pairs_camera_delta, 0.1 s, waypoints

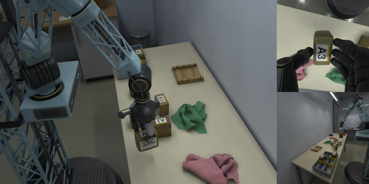R 31 167 1160, 9 77 63, -31 -58 75, 48, tips 0 -37 176, 30 34 178, 0 34 178, -30 34 178. Camera 1019, -9 -78 -61

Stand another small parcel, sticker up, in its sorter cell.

position x=+3 y=-93 z=+77 rotation rx=+1.9 ry=+12.5 rz=+10.4 grip=-14 thumb thumb_x=+0 thumb_y=+10 thumb_z=-2 index index_x=+0 index_y=-6 index_z=-1 middle middle_x=+0 middle_y=-6 middle_z=-1 ring ring_x=+0 ring_y=-6 ring_z=-1
